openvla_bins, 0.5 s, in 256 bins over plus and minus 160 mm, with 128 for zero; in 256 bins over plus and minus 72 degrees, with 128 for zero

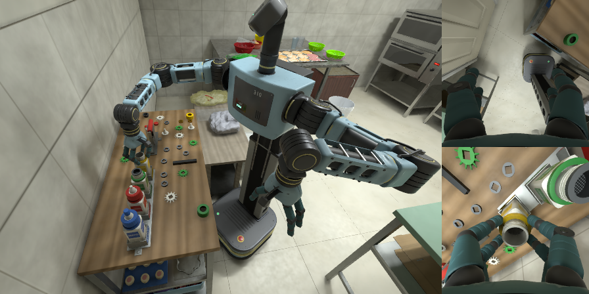R -354 45 882, -4 76 65, -52 54 -66, 36, tips 19 -26 130, 19 26 131, -19 25 131, -19 -26 131. L 148 171 553, -4 75 67, -65 -53 55, 112, tips 19 66 131, 19 -66 131, -19 -66 131, -19 66 131. Base. Camera 1628, 5 -75 -66

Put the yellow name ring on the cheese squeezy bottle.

128 128 128 128 127 127 119 129 113 131 127 150 133 127 150 133 127 106 132 128 128 128 128 128 128 255 128 128 128 128 128 128 128 128 128 128 128 128 128 128 128
